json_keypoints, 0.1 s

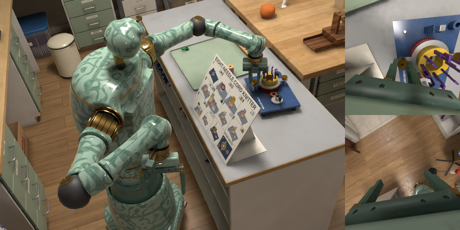R 345 -399 283, 10 -41 -91, -96 -26 1, 110. L 549 418 100, 0 1 -100, 100 9 0, 25. Base. Camera 659 -1030 1241, -27 69 -68, 96 25 -12
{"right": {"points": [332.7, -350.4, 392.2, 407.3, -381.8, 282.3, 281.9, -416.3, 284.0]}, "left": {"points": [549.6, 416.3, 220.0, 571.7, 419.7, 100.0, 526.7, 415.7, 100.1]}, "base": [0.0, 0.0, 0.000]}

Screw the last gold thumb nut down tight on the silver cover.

{"right": {"points": [332.6, -350.3, 392.3, 407.1, -381.7, 282.4, 281.8, -416.1, 284.1]}, "left": {"points": [549.8, 416.2, 218.4, 567.8, 419.3, 98.4, 530.9, 416.1, 98.4]}}
